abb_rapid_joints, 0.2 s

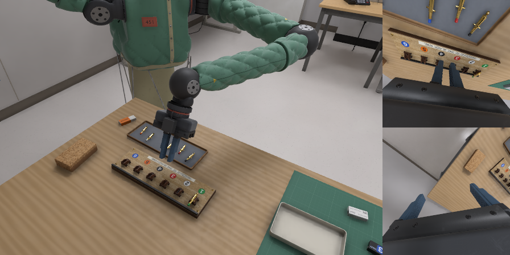R joints -20 120 23 100 118 -85 20, 691 -568 299, 0 0 -100, 0 100 0, 110. L joints 87 22 -90 99 71 -64 33, 813 -148 61, 33 -36 -87, 74 68 0, 16. Torso joints 538. Camera 1333 -269 602, -73 27 -63, 32 95 3
T_ROB_R: MoveAbsJ [-20.0,120.2,22.5,100.1,117.5,-84.6,19.9], vmax, fine, tool0;
T_ROB_R: g_MoveTo 110.0;
T_ROB_L: MoveAbsJ [86.6,21.8,-89.7,98.7,70.6,-63.9,33.2], vmax, fine, tool0;
T_ROB_L: g_MoveTo 15.7;
Set_torso [537.6];

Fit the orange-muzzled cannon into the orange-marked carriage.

T_ROB_R: MoveAbsJ [-20.0,120.1,22.5,100.1,117.4,-84.5,19.9], vmax, fine, tool0;
T_ROB_L: MoveAbsJ [87.0,21.6,-90.6,104.7,67.9,-66.2,41.3], vmax, fine, tool0;
Set_torso [538.7];
